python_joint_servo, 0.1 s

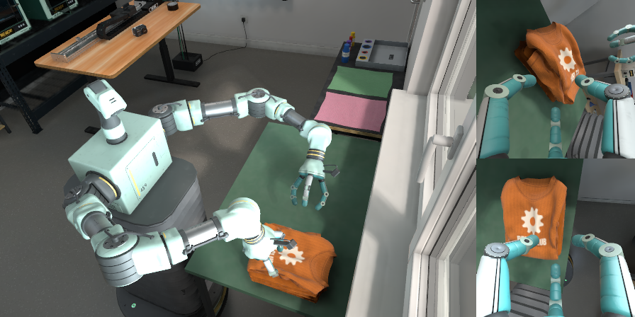R joints 114 30 -109 85 -93 82 -38, 595 -128 202, 19 20 -96, -39 -88 -27, 60, tips 0 -38 146, 33 19 147, -33 19 146. L joints 92 38 -97 65 -56 74 -96, 625 136 155, 5 -80 -60, 4 -60 80, 71, tips 0 43 147, 37 -22 147, -38 -22 146. Torso joints 250. Base. Camera 796 -624 1094, -35 64 -68, 91 40 -9
right.servo_j([1.996, 0.522, -1.910, 1.486, -1.631, 1.426, -0.659])
right.gripper.move(0.060)
right.move_thumb(0.000, -0.038, 0.146)
right.move_index(0.033, 0.019, 0.147)
right.move_middle(-0.033, 0.019, 0.146)
left.servo_j([1.605, 0.669, -1.700, 1.131, -0.973, 1.298, -1.682])
left.gripper.move(0.071)
left.move_thumb(0.000, 0.043, 0.147)
left.move_index(0.037, -0.022, 0.147)
left.move_middle(-0.038, -0.022, 0.146)
torso.move(0.250)
base.move(0.000, 0.000, 0.000)

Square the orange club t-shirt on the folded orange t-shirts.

right.servo_j([2.074, 0.537, -1.914, 1.597, -1.682, 1.444, -0.409])
right.gripper.move(0.061)
